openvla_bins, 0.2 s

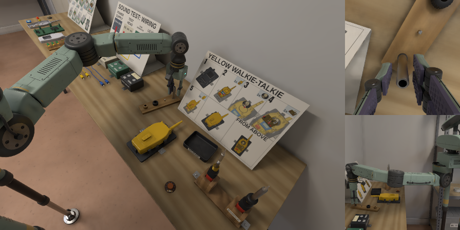R 12 -121 871, -6 66 75, -86 -41 29, 30. Base. Camera 1407, 6 -66 -75

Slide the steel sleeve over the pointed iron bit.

128 128 128 128 128 128 0 128 128 128
